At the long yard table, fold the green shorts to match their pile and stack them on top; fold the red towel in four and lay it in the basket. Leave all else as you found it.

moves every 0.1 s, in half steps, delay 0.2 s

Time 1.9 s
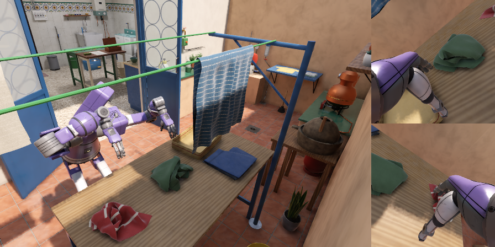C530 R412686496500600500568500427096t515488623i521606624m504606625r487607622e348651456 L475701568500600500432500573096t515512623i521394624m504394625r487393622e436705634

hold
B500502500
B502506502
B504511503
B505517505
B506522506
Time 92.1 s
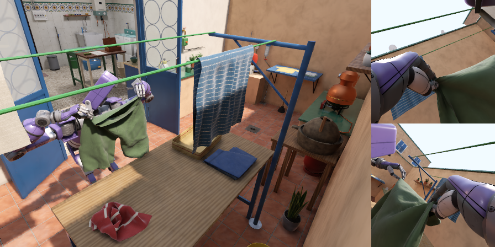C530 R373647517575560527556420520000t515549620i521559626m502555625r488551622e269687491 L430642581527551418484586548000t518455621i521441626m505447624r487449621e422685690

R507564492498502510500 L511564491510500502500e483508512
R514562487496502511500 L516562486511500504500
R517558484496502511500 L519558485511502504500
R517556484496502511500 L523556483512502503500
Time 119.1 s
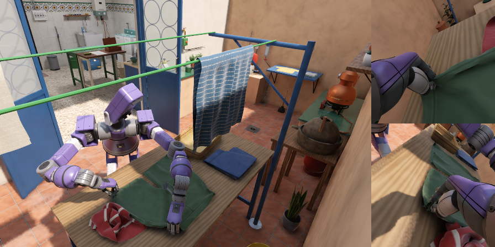C530 R405733460500600500576500565000t513551620i522559625m502558625r488553621e325705471 L494737413499600491520509598000t511452621i522444625m504442625r487449622e494697513

R515456518 L510470517486498502500
R515456519e512474492 L510470517486498502500
R518458520 L511472519486500504500
R519460522 L511474519485500505500
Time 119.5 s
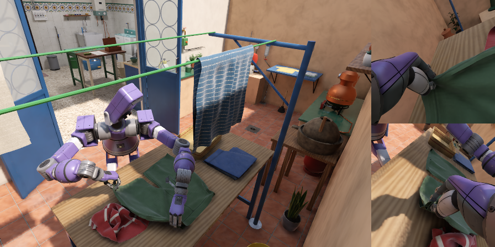C530 R408723464500600500576500565000t513551620i523559626m502558625r487553622e328701469 L496730417497598480518520596000t511453621i522444625m504442625r487449622e501697521

R520460524 L513476518484498503500
R521462528 L514476520484498503500
R521464528 L512478521486498502500e523498540
R520470524 L510482517486498504500e519496533
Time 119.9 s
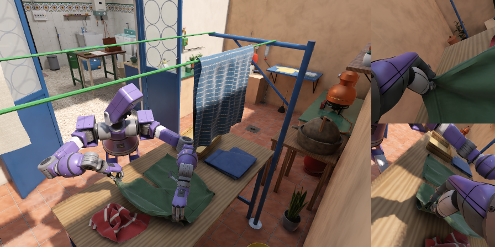C530 R413713470500600500576500565000t513551620i523559626m502558625r487553622e333695467 L498724421495595468516533593000t511453621i522444625m504442625r487449622e508699532

R516474521 L511484515488498503500
R511482515 L508492512492500501500
R507488510 L505494506494500501500
hold
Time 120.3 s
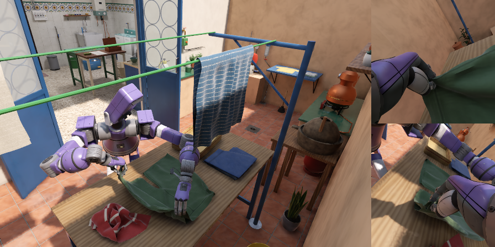C530 R416708474500600500576500565000t513551620i523559626m502558625r487553622e336692467 L500721424494592460514540590000t511453621i522444625m504442625r487449622e511698537

hold
R500500500 L500500500
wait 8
B499502499
B496506498
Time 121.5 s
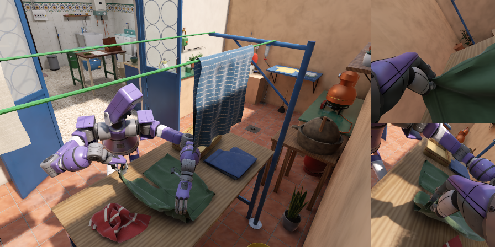C530 R417707475500600500576500565000t513551620i523559626m502558625r487553622e337692467 L501720424494591459514542590000t511453621i522444625m504442625r487449622e512699539

B493511497
B490516496
B488521494
B486524492
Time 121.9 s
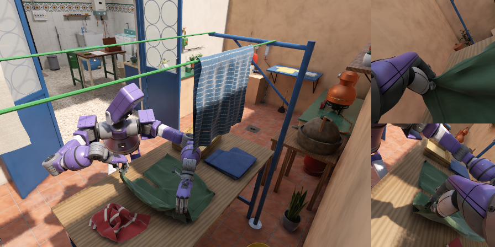C530 R419707478500600500576500565000t513551620i523559626m502558625r487553622e339692471 L503720427494591459515542590000t511453621i522444625m504442625r487449622e515699541

B484528491
B482530491
B480534490
B479536489
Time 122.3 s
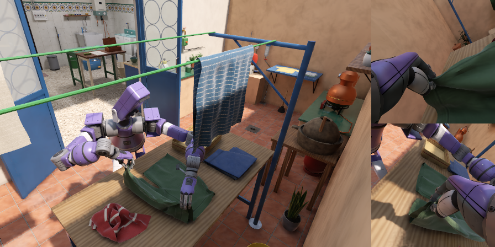C530 R425707486500600500578500563000t513551620i523559626m502558625r488553622e343692478 L507720433493591459517542589000t511453621i522444625m504442625r487449622e521699546

B478537489
B478537489
R500500500 B478537489
B477538488
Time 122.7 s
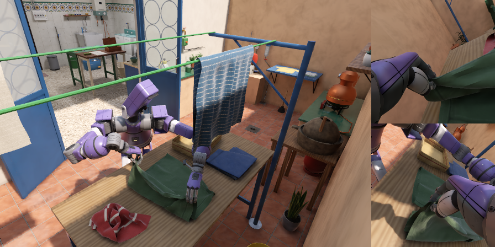C530 R436707500500600500580500560000t513551620i523559626m502558625r488553622e355692496 L516720443491591459520542588000t511453621i522444625m504442625r487449622e535699557

B478538488
B479536489
B480533490
B481531491
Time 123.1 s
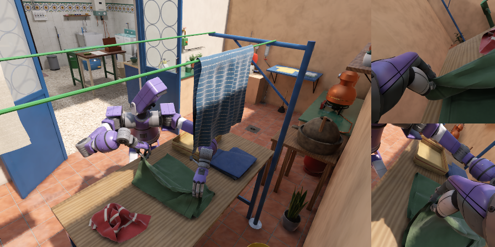C530 R445707510500600500582500558000t513551620i523559626m502558625r488553622e363692508 L523720452490591459523542588000t511453621i522444625m504442625r487449622e544699563

B483528491
B486525492
B488520494
B490517495
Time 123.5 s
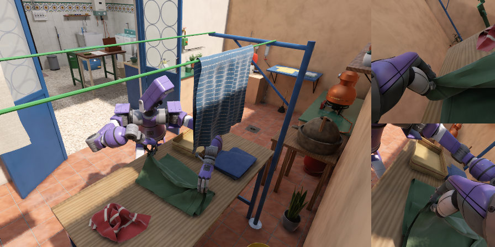C530 R453707520500600500583500555000t513551620i523559626m502558625r488553622e371692520 L530720459489591460525542587000t511453621i522444625m504442625r487449622e554699570

B493512496
B496508498
hold
hold
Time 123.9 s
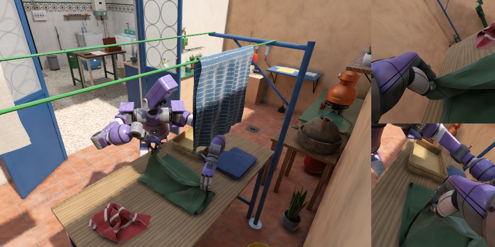C530 R458707524500600500584500554000t513551620i523559626m502558625r488553622e377692527 L534720463488591460527542587000t511453621i522444625m504442625r487449622e561699574

hold
hold
hold
hold
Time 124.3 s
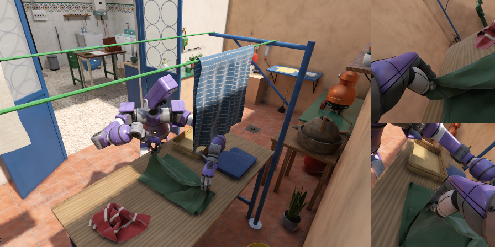C530 R458707524500600500584500554000t513551620i523559626m502558625r488553622e377692527 L534720463488591460527542587000t511453621i522444625m504442625r487449622e561699574

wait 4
R502500504 L501500502
R506502508 L502502504
R512504517500498500500 L505504506502502499500
R519506522 L506504508
R521508528498496501500 L508506512502502499500
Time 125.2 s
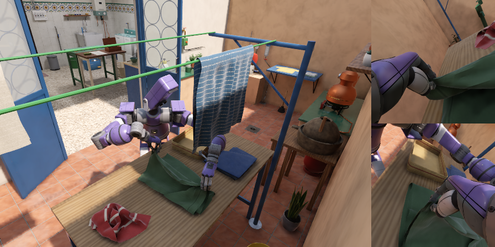C530 R458707525500600500584500554000t513551620i523559626m502558625r488553622e377692527 L534720463488591460527542587000t511453621i522444625m504442625r487449622e561699575

R523512531498496501500 L508506514503502501500
R524514533499496503500 L510508513503504501500
R526516532499496503500 L510508513502504499500
R526516532498496501500 L508510514504504498500
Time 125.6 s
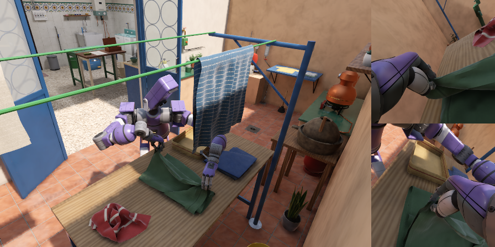C530 R463709531499600499583501556000t513551620i523559626m502558625r488553622e380692526 L535722465488592462528540587000t511453621i522444625m504442625r487449622e562699576

R522518529498496501500 L508512514
R520520530498496501500 L508514514504504498500
R520522530499496503500 L508514514504504498500
R520524528499494503500 L508514512504504498500
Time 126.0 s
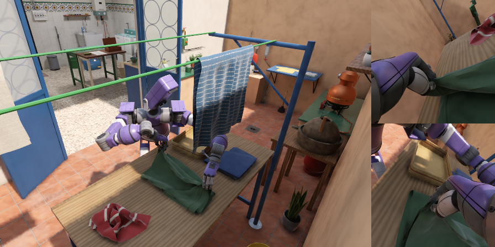C530 R468713538497600498581503559000t513551620i523559626m502558625r488553622e385694525 L538724469487592464531538587000t511453621i522444625m504442625r487449622e563700579

R519528527 L508514512504504500500
R518528525498496501500e514504498 L508516512504504500500
R517530523497494503500 L508516512504504498500
R515532524497494503500 L508518512504504498500
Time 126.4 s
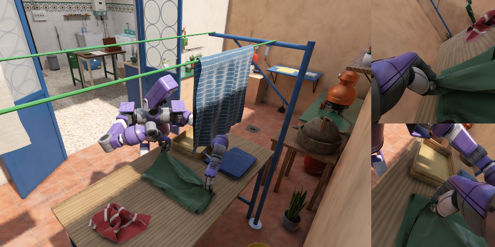C530 R472718544496600497579505561000t513551620i523559626m502558625r488553622e389696525 L539727471487593467534536587000t511453621i522444625m504442625r487449622e564700580

R513534523497496503500 L507518510
R511534519497496503500 L504520509504504498500
R512536517497496503500 L504520509
R510538517496496502500 L503520507504504498500
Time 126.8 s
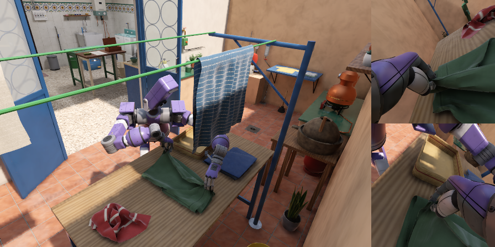C530 R475726549493600494576509564000t513551620i523559626m502558625r488553622e393698525 L541731474487594470536533587000t511453621i522444625m504442625r487449622e565702582

R509538516496496502500 L503520507
R508534512497496503500 L502518505502502499500
R505530511499496503500 L502516505504502498500
R503522507498498501500 L502512504
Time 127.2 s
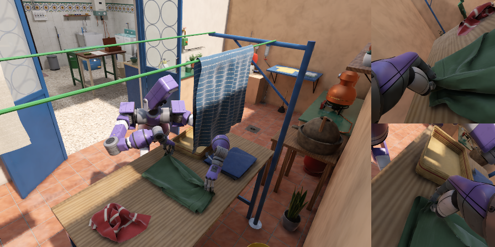C530 R477733552492599492574512566000t513551620i523559626m502558625r488552622e396701525 L541735475487595472539531587000t511453621i522444625m504442625r487449622e565703582

R502514504 L501508502502502499500
hold
hold
hold
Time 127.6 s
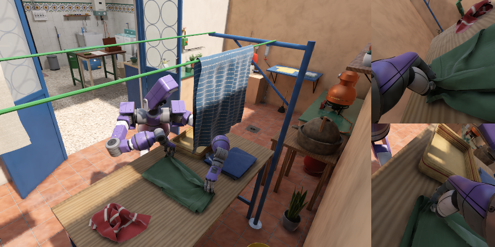C530 R478738553490599490573514567000t513551620i523559626m502558625r488552622e397703525 L542738476488596474540529587000t511453621i522444625m504442625r487449622e564704582

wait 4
Rt507523486i497478490m503489495r500501500 Lt508474485i498520490m500512494r500499500
Rt504507496i498488495m502495497r500505500 Lt506490495i499509496m500505497r500494500
Rt502487503i498500499m502502500r500509500 Lt504510502i499497499m500497499r500489500
Rt501480504i498505500m501505500r500509500 Lt504517504i500493501m501495500r500489500
Rt502477505i498506500m501505500r500507500 Lt505519504i499492501m501495500
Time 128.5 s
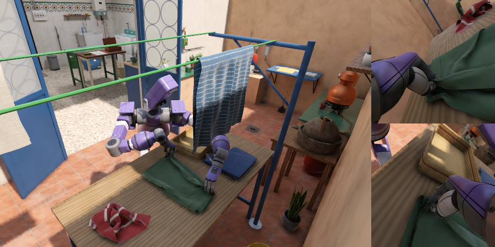C530 R478738553490599491573513567000t514550620i523559625m503559625r488554622e397703525 L542738476488596474541529587000t511453621i521444625m503442625r487447622e564704582

Lt502513503
Rt501496501i500501500m500501500 Lt500504501i500498500m500499500
Rt500501500 Lt500499500
hold
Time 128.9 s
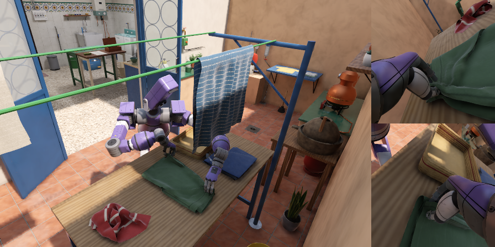C530 R478738554490599491573513567020t515529625i521564625m504564625r488563622e397703525 L542738476488596474541529587019t516471624i521437626m504436625r487436622e564704582

Lt500499500
Rt500501500
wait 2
R502500504 L502500504
R506500508 L505500506
R511500515 L512500512
R515500518 L518500520t500501500i500499500m500499500r500498500
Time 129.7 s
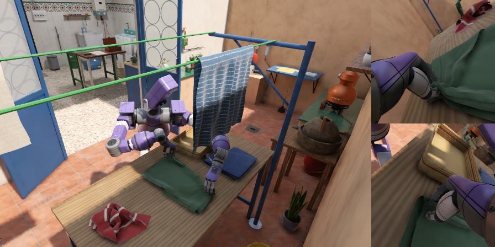C530 R478738554490599491573513567018t515530625i521563625m504564625r488564622e397703525 L542738477488596474541529587019t515470625i521436625m504436625r487436622e565704583

R518500520 L521498526
R518496520t500498500i500502500m500502500r500502500 L521496528t500502500i500498500m500498500r500498500
R514484516 L519484522t500503500i500497500m500497500r500497500e511484524
R506472508t500497500i500503500m500502500r500503500 L514472516t500502500i500498500m500498500r500499500
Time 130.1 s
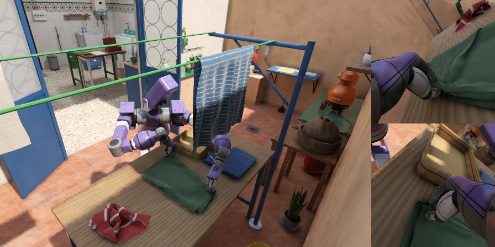C530 R481738557490599491573513567018t515530625i521563625m504564625r488564622e401703525 L545738480488596474541529587020t515471625i521436625m504436625r487435622e566703586

R502464504t500497500i500503500m500503500r500503500 L507464510t500504500i500496500m500496500r500496500
R500464500m500502500e505472498 L501466508t500502500i500498500m500498500r500498499
R498462495502502499500t500497500i500503500m500503500r500503500 L497464508t500504500i500496500m500497500r500496499
R493464490502504499500 L493466510t500501500i500499500m500499500r500499500
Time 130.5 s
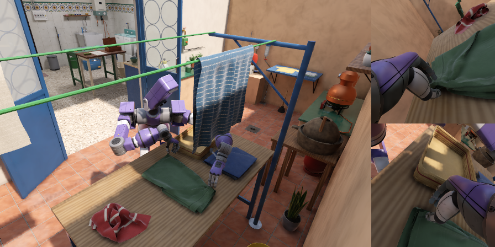C530 R483733560490599490573514567024t515527625i521566625m504566625r487567622e404700525 L548733484488596474541529587026t515474625i521433625m504433625r487432622e568700590

R489466485502508499500t500497500i500503500m500503500r500503500 L488468512500502500500t500503500i500498500m500497500r500497500
R487468482503510497500 L487472515m500498500r501499500
R485472481504510494500t500498500i500502500m500502500r500502500 L486476517502502499500i500498500m500498500r501498500
R483474477505512496500t500498500i500502500m500502500r500502500 L482478519t500502500m500499500r500499500
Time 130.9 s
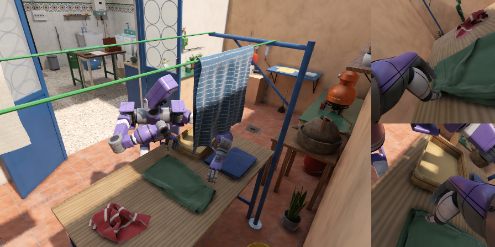C530 R482725558491599492575512565030t515525625i521569625m504569625r487570622e402695524 L547725487488596474541529586032t515476625i521430625m504430625r487429622e569698592

R482476475505512496500t500498500m500502500 L482480519502502499500i500498500m500498500r500498500
R481478473504514494500t500498500i500502500m500502500r500502500 L483482521t500502500
R479480472504514494500t500498500 L481484522502502499500
R479482472505512496500t500498500i500502500m500502500r500502500 L480486520i500499500m500499500r500499500
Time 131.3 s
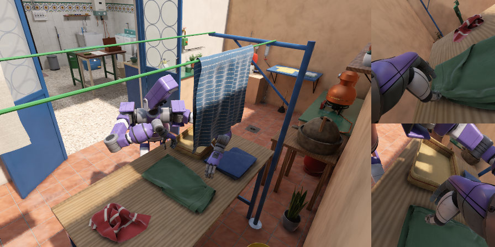C530 R479719553494600495581507559034t515522625i521572625m504572625r487572622e396694524 L543721490488596475542528586036t515479625i521428625m504428625r488427621e570696594

R479486474505512496500 L483488516503502501500i500499500
R483488477503510497500 L487492515
R488492483501508497500 L488494512500502500500
R493496490 L493498508
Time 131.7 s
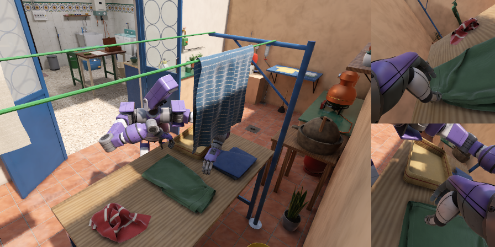C530 R474716548498600499586502551039t514520624i521574625m504574625r487574622e388695525 L540718495488596476543527586039t515480625i521426626m504426625r488426621e571695597

R496498495502502499500
R499500498
hold
hold
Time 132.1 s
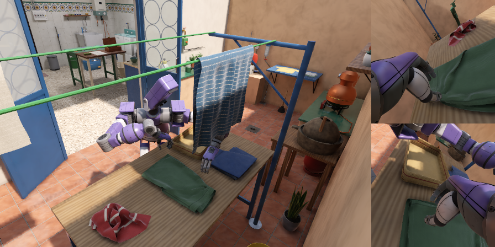C530 R472714545499600500588501547039t514520624i521574625m504574625r487575622e385695525 L538717497488596476544527586039t515480625i521426626m504426625r488426621e571694598

hold
B501498503
B502494508
B503490514
B505486520
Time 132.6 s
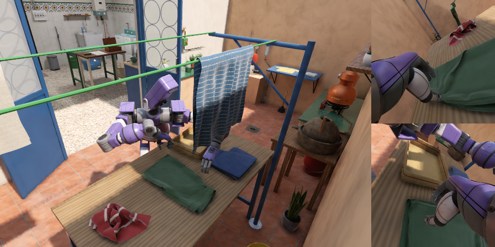C530 R473714545499600501588500547039t514520624i521574625m504574625r487575622e385695525 L538717497488596476544527586039t515480625i521426626m504426625r488426621e571694598

B507482525
B508478530
B509475534
B510472540
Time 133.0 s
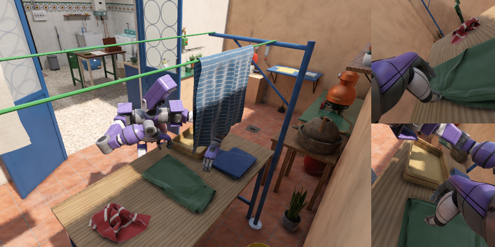C530 R472714544499600500585500552039t514520624i521574625m504574625r487575622e386695519 L540717499489596476539527588039t515480625i521426626m504426625r488426621e567694602

B511469543
B512467546
B513466549
B514464552
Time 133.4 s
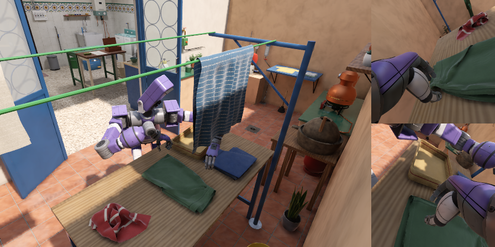C530 R471714541499600500578500563039t514520624i521574625m504574625r487575622e390695504 L544717506493596474527527592039t515480625i521426626m504426625r488426621e556694613

B514462554
B515462554
B515462554
B514463553
